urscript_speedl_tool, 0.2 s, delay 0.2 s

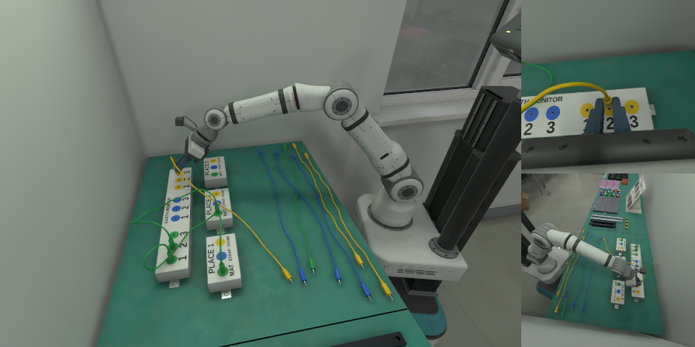R -287 530 777, -66 74 -12, -18 0 98, 12. Base. Camera 1424, -1 59 81, 100 1 0

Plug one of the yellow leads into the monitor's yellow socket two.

speedl(in_tool([-0.039, -0.002, 0.037, 0.00, 0.00, 0.00]), a=5)
rq_move(255)
set_base([0.000, 0.000, 0.00])
